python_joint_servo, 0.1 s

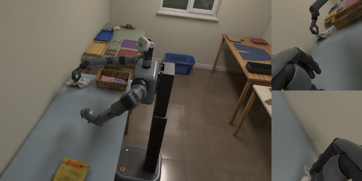R joints 47 50 -43 67 83 -48 -25, 719 -290 912, 6 5 -100, 80 60 8, 0, tips 15 38 122, 23 45 123, 6 54 124, -13 48 121. L joints -1 119 -43 130 21 22 49, 413 273 984, 13 -21 -97, -55 79 -25, 34, tips 17 -21 124, 26 -72 125, 6 -72 124, -15 -73 121. Torso joints 710. Base. Camera -18 1423 2098, 7 -82 -57, -98 -15 9
right.servo_j([0.816, 0.868, -0.754, 1.172, 1.441, -0.830, -0.434])
right.gripper.move(0.000)
right.move_thumb(0.015, 0.038, 0.122)
right.move_index(0.023, 0.045, 0.123)
right.move_middle(0.006, 0.054, 0.124)
right.move_ring(-0.013, 0.048, 0.121)
left.servo_j([-0.016, 2.076, -0.750, 2.273, 0.374, 0.388, 0.849])
left.gripper.move(0.034)
left.move_thumb(0.017, -0.021, 0.124)
left.move_index(0.026, -0.072, 0.125)
left.move_middle(0.006, -0.072, 0.124)
left.move_ring(-0.015, -0.073, 0.121)
torso.move(0.710)
base.move(0.000, 0.000, 0.000)

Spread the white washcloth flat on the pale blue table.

right.servo_j([0.809, 0.903, -0.735, 1.233, 1.442, -0.842, -0.400])
right.move_thumb(0.021, 0.064, 0.111)
right.move_index(0.022, 0.030, 0.116)
right.move_middle(0.006, 0.045, 0.120)
right.move_ring(-0.013, 0.047, 0.121)
left.servo_j([-0.103, 2.051, -0.651, 2.230, 0.306, 0.424, 0.942])
left.gripper.move(0.043)
left.move_thumb(0.017, -0.016, 0.124)
left.move_index(0.026, -0.076, 0.125)
left.move_middle(0.006, -0.077, 0.124)
left.move_ring(-0.016, -0.077, 0.121)
